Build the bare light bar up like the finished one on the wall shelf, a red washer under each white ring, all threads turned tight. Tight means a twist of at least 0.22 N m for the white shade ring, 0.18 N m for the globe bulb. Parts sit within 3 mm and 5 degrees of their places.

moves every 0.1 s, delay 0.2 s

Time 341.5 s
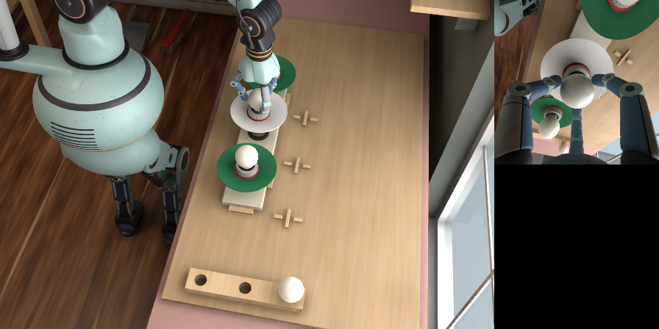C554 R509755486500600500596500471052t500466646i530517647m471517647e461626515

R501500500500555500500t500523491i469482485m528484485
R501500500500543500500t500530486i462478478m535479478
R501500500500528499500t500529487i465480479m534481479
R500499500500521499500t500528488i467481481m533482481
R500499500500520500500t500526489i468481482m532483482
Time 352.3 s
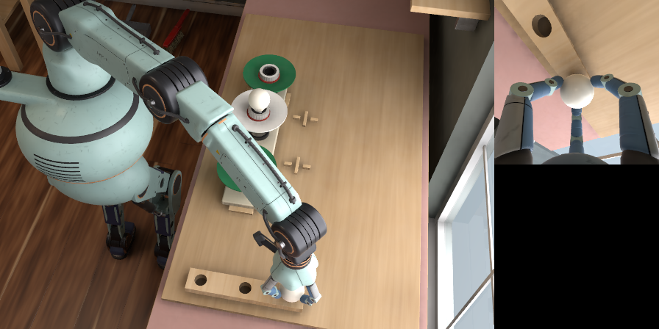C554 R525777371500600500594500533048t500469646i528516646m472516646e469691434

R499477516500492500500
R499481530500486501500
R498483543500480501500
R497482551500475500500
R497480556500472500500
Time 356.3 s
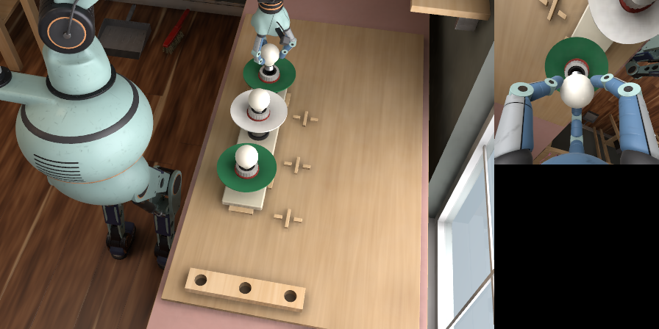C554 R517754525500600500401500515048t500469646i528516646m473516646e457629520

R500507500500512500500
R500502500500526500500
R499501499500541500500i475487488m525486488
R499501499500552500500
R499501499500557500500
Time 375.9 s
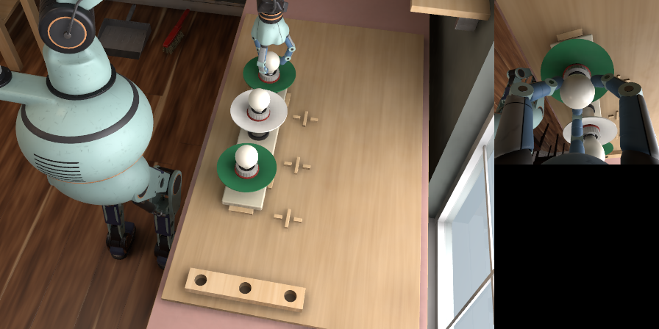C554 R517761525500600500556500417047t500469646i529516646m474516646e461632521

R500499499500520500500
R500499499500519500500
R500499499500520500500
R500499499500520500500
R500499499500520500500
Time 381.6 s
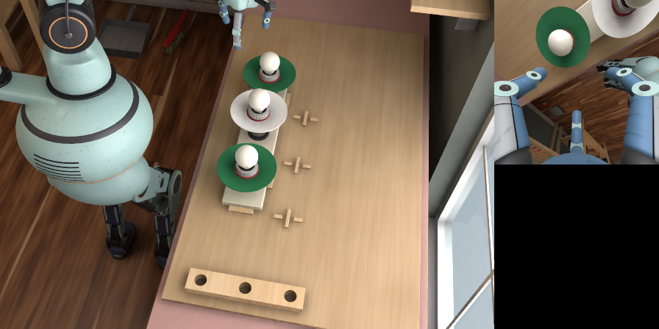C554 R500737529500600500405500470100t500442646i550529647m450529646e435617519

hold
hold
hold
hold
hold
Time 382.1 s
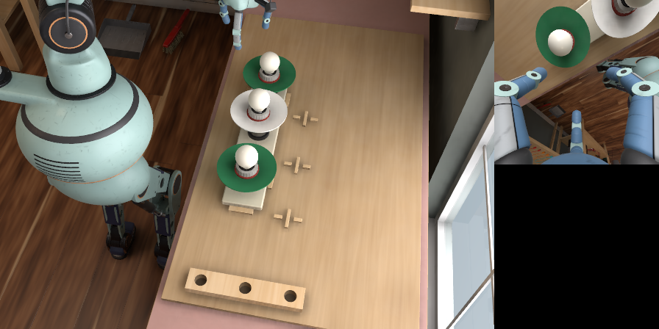C554 R500737529500600500405500470100t500442646i550529647m450529646e435617519

hold
hold
hold
hold
hold
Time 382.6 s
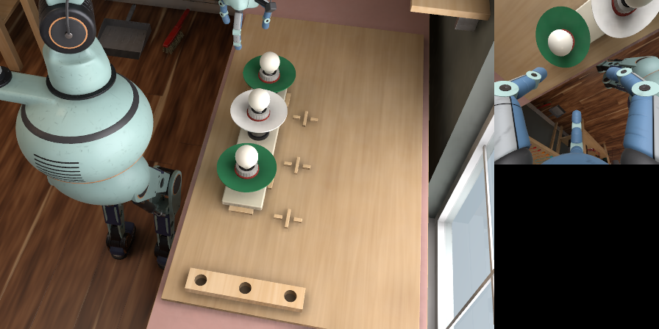C554 R500737529500600500405500470100t500442646i550529647m450529646e435617519

done
